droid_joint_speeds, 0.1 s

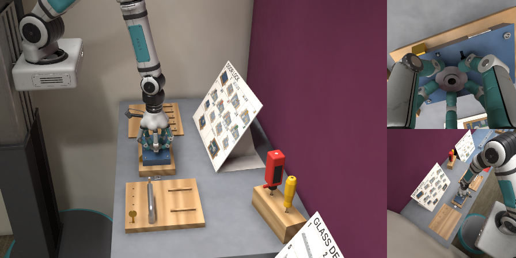R joints 24 42 125 0 13 -39, 425 -158 891, 1 0 -100, 96 27 0, 44, tips 0 -30 146, 29 -9 146, 18 24 146, -18 24 146, -28 -9 146. Torso joints 826. Base. Camera 359 -1421 1713, 14 85 -51, 99 -15 2

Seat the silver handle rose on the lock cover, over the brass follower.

[0.00, 0.00, 0.00, 0.00, 0.00, 0.00, 0.74, 0.000, -0.061, 0.016, 0.075, -0.015, 0.025, 0.045, 0.065, 0.025, -0.056, 0.060, 0.025, -0.066, -0.016, 0.016, 0.000, 0.000, 0.000, 0.00]
